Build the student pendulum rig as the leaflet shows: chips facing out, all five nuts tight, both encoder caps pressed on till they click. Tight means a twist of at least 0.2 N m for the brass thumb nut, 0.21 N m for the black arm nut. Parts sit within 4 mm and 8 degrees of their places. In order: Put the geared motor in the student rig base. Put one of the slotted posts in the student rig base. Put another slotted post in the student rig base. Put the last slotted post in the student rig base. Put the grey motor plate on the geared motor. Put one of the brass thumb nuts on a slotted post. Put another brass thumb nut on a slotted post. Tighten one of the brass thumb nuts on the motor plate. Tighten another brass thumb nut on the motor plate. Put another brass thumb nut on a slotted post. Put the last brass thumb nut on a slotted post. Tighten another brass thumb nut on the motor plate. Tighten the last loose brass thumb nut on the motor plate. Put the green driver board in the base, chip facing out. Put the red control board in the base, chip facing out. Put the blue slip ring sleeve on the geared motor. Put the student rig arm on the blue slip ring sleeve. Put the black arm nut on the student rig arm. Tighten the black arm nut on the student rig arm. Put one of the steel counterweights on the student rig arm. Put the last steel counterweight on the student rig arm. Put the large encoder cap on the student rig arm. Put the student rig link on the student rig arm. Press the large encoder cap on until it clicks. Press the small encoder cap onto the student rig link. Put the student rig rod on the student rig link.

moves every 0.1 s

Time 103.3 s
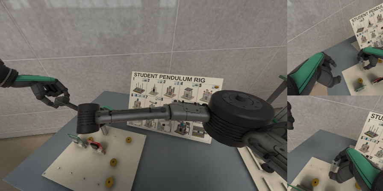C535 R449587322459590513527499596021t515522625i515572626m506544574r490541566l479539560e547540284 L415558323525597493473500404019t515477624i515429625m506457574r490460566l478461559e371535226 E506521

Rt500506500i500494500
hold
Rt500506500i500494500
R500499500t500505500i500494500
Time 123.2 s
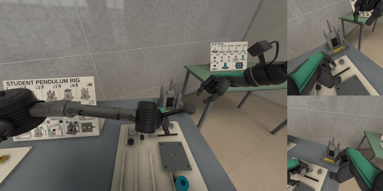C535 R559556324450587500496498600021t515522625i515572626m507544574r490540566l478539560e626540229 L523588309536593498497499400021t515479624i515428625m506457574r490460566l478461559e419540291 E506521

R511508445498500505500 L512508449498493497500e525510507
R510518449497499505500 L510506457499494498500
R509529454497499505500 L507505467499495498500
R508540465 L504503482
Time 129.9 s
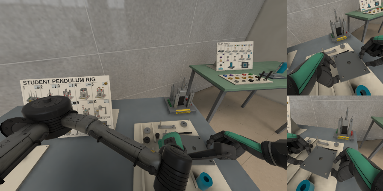C535 R563596293444583498497501600008t514532622i515567624m507544568r490540561l479539554e626529198 L532595290540592502509498400015t510474624i514431625m507457567r490459560l479460555e435548294 E506521

R489499498t501493501i501501500m500500497r500501498l500501499 Lt505503500i501498500r500500502l500500502
Rt502494501m500500499 Lm500500503r500500502
Rt502494501i501500500m500500501r500501501l500501501 Li501499501r500500502l500501502
R487499498i501500500m500500503r500500502l500500502 L506500498m500500502r500500502
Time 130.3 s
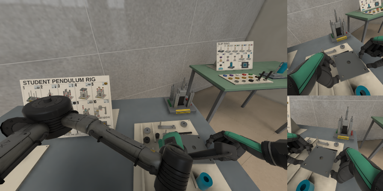C535 R563596293444583498497501600015t512527623i514571625m507544567r490541560l479540554e626529198 L532595290540592502509498400016t511474623i514429625m507457570r490459563l478461557e436548294 E506521

R482501498500497500500t503496501m500500503r500500503l500500503 L500503498499502496500
R475503498499497498500t503496501m499500503 L493507498498502494500t504504501m500500502l501500501
R470504498498497496500r500500502l500499502 L487510499498502493500i501500500r500500501
R467504498498497495500i501499501m500500502r500500502 L485512499498502492500e470506492
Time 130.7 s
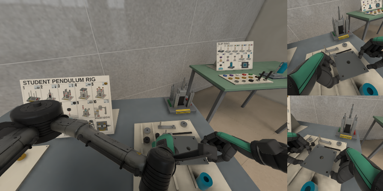C535 R557598293450586495496504600018t512525623i514573625m506544571r490541563l478539557e627532202 L526598290546589500509496401017t511475623i514428625m507457572r490460564l479461558e428550293 E506521

R467505498498497495500t503498501i501498501 L485513498498501492500e469506490
R469506498499497496500t504500501i502496500 L486513498498501492500e471507488
R475508498500497498500m500500499r500500499 L492513498499502494500t504501501i501503500
R483511498500497500500t504499500 L498514498499502496500t504499501i501504500m500500498r500500499l500500499
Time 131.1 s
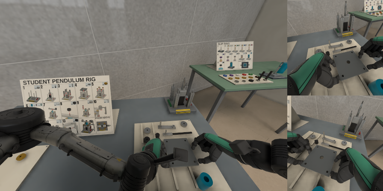C535 R550602293456590493496506600019t511524624i514574625m507543571r490541564l478539557e628538210 L519604289552585499510493401018t511475623i514428625m507457572r490460564l479461558e416553288 E506521

R492507498i501497500m499500500 L500508498500502497500i502505500r500500497l500500498
R498502498t504499500m500500501 L498502498i501504500m500500497
R504504496502499504500r500500501 L495499497503503501500t504500500i501502500r500499498
R508506496505501506500t503499501m500500501 L494498497505503504500t503501500i501501500r500499500
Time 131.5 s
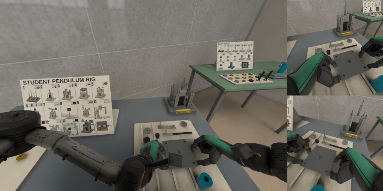C535 R551604292453588495495503600019t514523624i515571625m507543571r490541564l478539557e628538209 L517605289552585500508495400016t514475624i515431625m507457569r490459562l479461556e413554286 E506521

R507505497 L496498499504502503500i500499500m500500501
Rt500498500i500501500m500500502r500500502l501500502 L499499499502501501500t501504501i500497501m499500505r500501504l500500504
Rm500500502 Lt500503500
R500499500m500500502 Lt500502500m500500502l500500502
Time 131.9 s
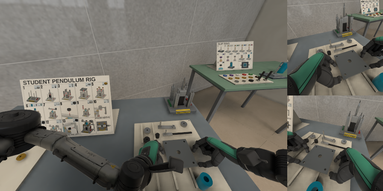C535 R552605292451587497495501600021t515522624i515572625m506543573r490541566l479539559e628536206 L517605289550586502506499400021t515478624i515428626m506457574r491460565l479461559e413554286 E506521

Lm500499501l500500501
hold
L499500500
hold
L499500499
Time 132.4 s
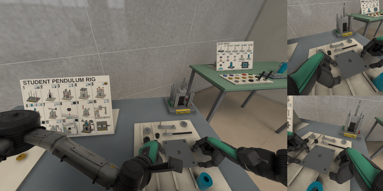C535 R552605292451587497495501600021t515521624i515573625m506543574r490541566l479539559e628536206 L517605289550586502506498400021t515478624i515428626m506456574r490460566l479461560e412554286 E506521

hold
hold
hold
R498500501501498500500 L502500501499499500500
R495500502501497500500 L505500501499498501500
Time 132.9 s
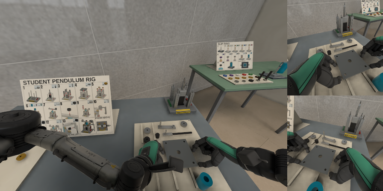C535 R551605292451587497493500600021t515521624i515573625m506543574r490541566l479539559e628536207 L517605289550586502507498400021t515478624i515428626m506456574r490460566l479461560e413554287 E506521

R493500502 L507500500499498501500
R492500500 L508499500e511499505
R492499499 L508499501e509499504
R491499499t503500501 L509499500e509500504
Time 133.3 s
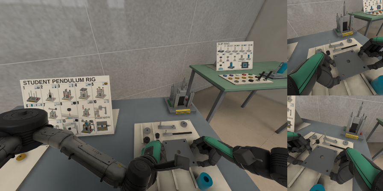C535 R550605293452588497493500600021t512521624i514573625m506543574r490541566l479539559e628538208 L519606289549587502510497401021t512478624i514427626m506456574r490460566l479461560e417554288 E506521

Rt504500501i501499500 L508499500t504501501i501500500
R491499498t505500501 L507498500
R491495498t506500501i502499500 L507495500t506501501i502501500
R491491497 L507491499i502502500
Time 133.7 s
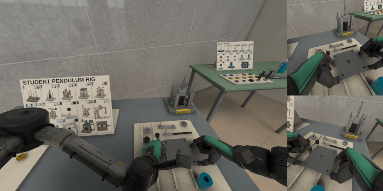C535 R550604293452588497494500600021t511522624i514574625m506543574r490541566l479539559e628538208 L519605289548588502510497401021t511478624i514427625m506456574r490460566l479461560e418554289 E506521

R491487497t507499500i502498500 L506485499t507502500
R490483497t508499500 L506481499t508502500
R490477497t509499500i503497500 L507476499t509502500
R491474497t510499501 L507473499e503487504
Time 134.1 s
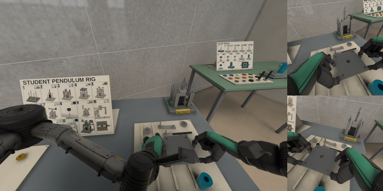C535 R550596293452588497494500600021t512522624i514573625m506543574r490541566l479539559e628535207 L519597289548588502510497401021t511478624i514427625m506456574r490460566l479461560e417551289 E506521

R491475498500497502500 L507474499t510502501i503502500e503486504
R491479499t511499501i503497501 L507478499t511502501e503489503
R491488499 L507487499i503502500e503495503
Rt512500500 L507494499t511501501i503502500
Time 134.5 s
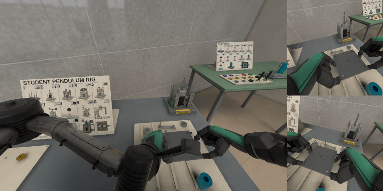C535 R550589293452588497493500600022t512521624i514572626m506543574r490541566l479539559e628534205 L519590289548588502510497401022t512479624i514427625m506456574r490460566l479461560e417546290 E506521

Ri504497500 Lt512501500
Rt513500500
Rt514500500i504498500 Lt513501500i504502500
R491497498t514501500 L507496500
R491490500500499502500 L509490505i504502501
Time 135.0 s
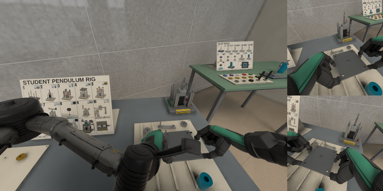C535 R550589294452588497493500600022t513520624i515572626m506543574r490541566l479539559e628534205 L519590289548588502510497401022t513479624i515428625m506456574r490460566l479461560e417546290 E506521

R492482505t514501500 L511482510t513500501
R494474511 L512473515t514500501
R495469516t515501500 L513467519e504484503
R495463519 L515462523501502497500e505481503
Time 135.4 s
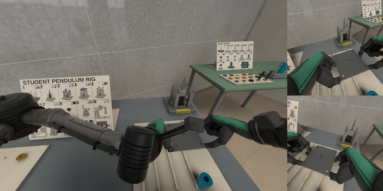C535 R552579299452588497493500600022t513521624i515572626m506543574r490541566l479539559e628535208 L521581295548588502510497401022t513479625i515428625m506456574r490460566l479461560e417542290 E506521

R496460521500499502500t515501500 L516458525t515500500e506481503
R496459522t516501500 L516457525e509482503
R496459522t516501500 L516456526e511482504
R496460523500498501500e496508535 L516458526t516499499i504501500e512483504
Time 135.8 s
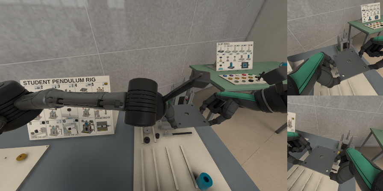C535 R555562309452588498494500600021t514521624i515573626m506543574r490541566l479539559e628538218 L524564306549587502509497400022t513480625i515428625m506456574r490460566l479461560e418534291 E506521

R497462525t516501500e494505538 L517460528
R498466530t516501500 L519464533
R499474535t516501500i504496499 L520472537
R500483540500499501500 L522481541501502497500t517498500
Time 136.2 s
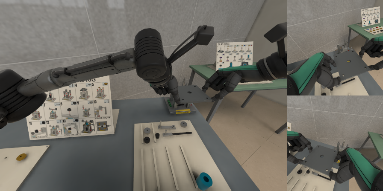C535 R559548323453588497494500600021t515522624i515573625m506543574r490541566l479539559e625540233 L528550321548587501509497400022t513480624i516428625m506456574r490460566l479461560e423529292 E506521

R501490542 L523489543
R501496544 L523495544i502500501e525499506
R501499544e482500535 L524498544t518497500e526499505
R501501544501499501500 L524499545e529501505
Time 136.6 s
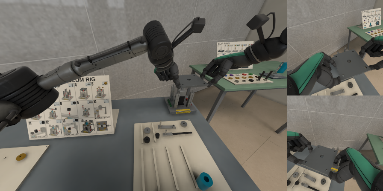C535 R565545342453588497495501600021t516521625i515573625m506543574r490541566l479539559e618541248 L533548340549587500508496400022t513479624i516428626m506456574r490460566l479461560e431528294 E506521

R500500544 L524499544t519497499e531501504
R500502545i503495501 L524500544501501497500i502500500e534500503
R500501544501499501500 L524500543t520497499
R499502540t514500499 L523501539
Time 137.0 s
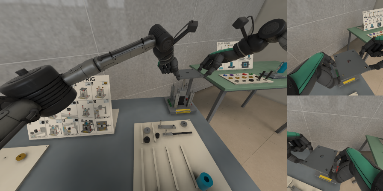C535 R571545361453588497495501600021t516522625i515573626m506543574r490541566l479539559e608538262 L539549360550587499506496400022t513479624i516428626m506456574r490460566l479461560e443528295 E506521

R496505533t513500499 L521504530i501500500
R492511519 L517510516t520496499i501499500
R489514507 L514512504
R487510501501499501500t512499500i503494499 L512507498502500498500
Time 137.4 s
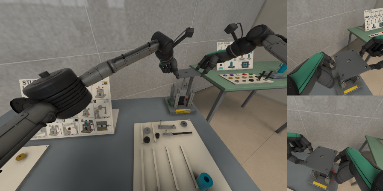C535 R574550370453588498496500600021t516522624i515573626m506543574r490541566l479539559e601537268 L542553369550587499506496400022t513479624i515428625m506456574r490460566l479461560e451530295 E506521

hold
Lt520496499
Li501499500
Rt511500501
R487502499 Lt521495499
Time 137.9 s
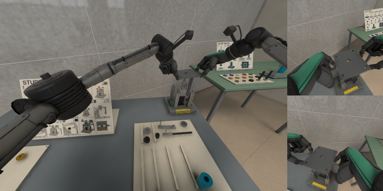C535 R574550371453588499496500600021t516521624i515572625m506543574r490541566l479539559e601538268 L542554369550587500506497400022t513479624i515428625m506456574r490460566l479461560e451531295 E506521

R487504499500498502500 L511498496501500499500
R488505499501497504500t511500500 L512499496501499501500
R488506499501497504500 L512500496501498502500
R488506499501497504500t510500500 L512500496501498501500
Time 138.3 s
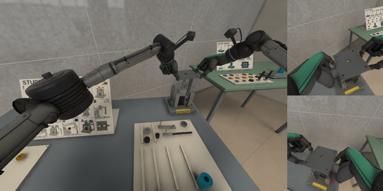C535 R574552371451587498495499600021t516522624i515573625m506543574r490541566l479539559e601539268 L542555369547588501508498400022t513479624i515428625m506456574r490460566l479461560e452530295 E506521

R488506499501497505500 L512500496502499501500t521494499
R488507500501497505500 L512501496502499502500i500499501
R488506500501496505500t509499500 L512501496501498502500
R488506499501496504500i503494500 L512501496501498502500
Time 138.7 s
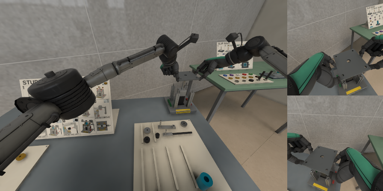C535 R574555371446584498493498600021t516522624i515573625m506543574r490541566l479539559e601541268 L543556369543590504510499400022t513479624i515428626m506456574r490460566l479461560e454530295 E506521

R487507499501497504500 L511503496
R487508499t509498501i503493500 L510505496i501499500
R486508499i504493499 L510508496500500499500
R487509498t509498501 L510509497
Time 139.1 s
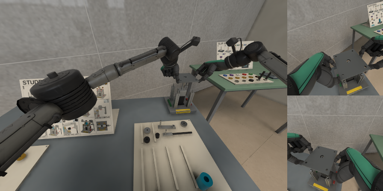C535 R575559372444583498493497600021t515522624i515573626m506543574r490541566l479539559e601544268 L543559369541591504510500401022t513479625i515427626m506456574r490460566l479461560e455531295 E506521

R487510498 L510510497
R487510498i503493499 L510509497t521494498e504501499
R487510498 L510510497
R487511498t508498500 L510510496
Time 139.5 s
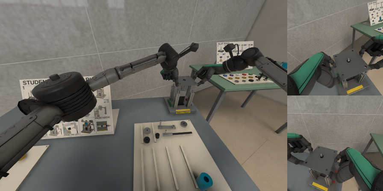C535 R575563372444583498493497600021t515522625i515573625m506543574r490541566l479539559e601546267 L543564369540591504510500401022t513479624i515428625m506456574r490460566l479461560e454532295 E506521

R487514498 L510513496
R487514499 L510513497
R487509499 L510508497
L510502497t521493498
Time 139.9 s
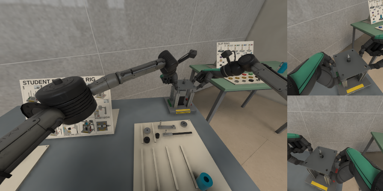C535 R575569372444583498493497600021t515521624i515572625m506543574r490541566l479539559e602549266 L543570369540591504510500401022t513479624i515427625m506456574r490460566l479461560e454535295 E506521

hold
Li502500500
R487500498t508498501
R487503498500498501500i504493500e501500500 L509502497
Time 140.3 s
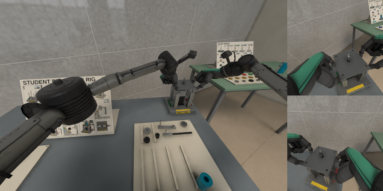C535 R575569372444583498493497600021t515521624i515572625m506543574r490541566l479539559e602549266 L543570369540591504510500401021t513478624i515427625m506456574r490460566l479461560e454535295 E506521

R486506497499498501500 L509506497499500497500
R486507498 L509507497i501500500
R486508498t507498500 L510506497t521494499
R486508498 L510506497
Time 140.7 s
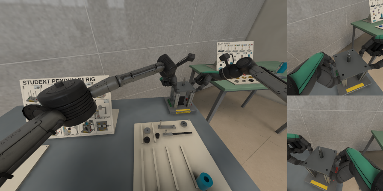C535 R575572371445583498493498600021t514521624i515572626m506543574r490541566l479539559e602549266 L543573368541591503510499401021t513479624i515428625m506456574r490460566l479461560e453537295 E506521

R486507498 L510506497
R486504498 Li501500501
Ri503493499 Lt520493498
hold
Rt507498501
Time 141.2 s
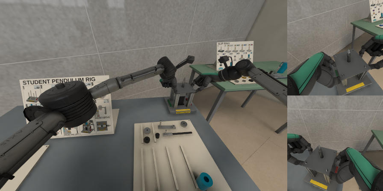C535 R575574371445583498493498600021t514521624i515572626m506543574r490541566l479539559e602550266 L543575368541591503510499401021t514478624i515428626m506456574r490460566l479461560e453538295 E506521

L510498497
R487501498 L510501497
R487504498i504493499 L510503497
R487506498 L510505497
R487507499 L509506498
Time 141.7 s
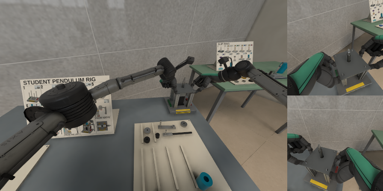C535 R575575372445583498493498600021t514522624i515573625m506543574r490541566l479539559e602551266 L543576369542591503510499401020t514477624i515427626m506456574r490460566l479461560e453538296 E506521

R491506500 L505506498
R495502499i504493499 L501504497t517497499
R500501499t505500500i503494499 L498502497i500501499
R504499499t504501500 L495500498t513499500
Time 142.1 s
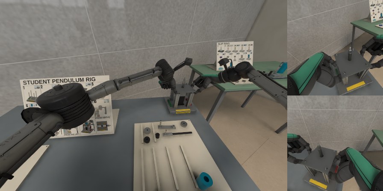C535 R575576371444583497492498600021t518520625i518570625m506543574r490541566l479539559e602551266 L541577368543590503510499400018t522475624i516428626m506456574r490460566l479461560e450539296 E506521

R508493500t502501500 L492494498t511500500i499500500
R512487500t500501500i500499500 L489487499t508501500e488491501
R515480500t497501500i497504501 L487479499t504502500
R514476500t496501500i497506501 L486475499t495503501
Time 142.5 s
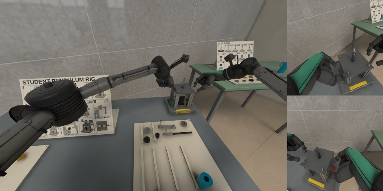C535 R580571371444582497491498600019t519521625i518567625m506543574r490541566l479539559e601548267 L537572367543590504510499401019t532476624i515427626m506456574r490460566l479461560e445536296 E506521

R511476501t496501500i497505501 L487476499t488503501
R508481500 L490481499t488502501
R505489500 L495489499t490501500
Lt494501500
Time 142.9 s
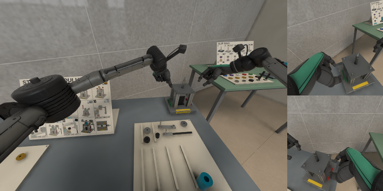C535 R584564372444583497491498600021t515521625i515572626m506543574r490541566l479539559e600543269 L533564367543590504510499401021t519478625i515427626m506456574r490460566l479461560e442534296 E506521

hold
hold
R490501493500499498500 L490496495501502502500
R479503485501498497500 L479492490501503504500
